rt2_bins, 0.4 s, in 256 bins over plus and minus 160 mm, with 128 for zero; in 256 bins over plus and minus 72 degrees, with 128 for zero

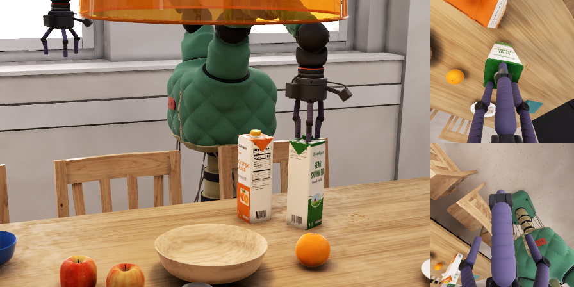R 573 6 1094, 0 0 -100, 0 -100 0, 102. L 113 878 977, 0 -1 -100, -42 -91 0, 42. Camera 961 2426 1372, -35 -91 -23, -93 36 1

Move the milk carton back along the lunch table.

0 128 128 128 128 128 128 0 128 128 144 128 128 129 55
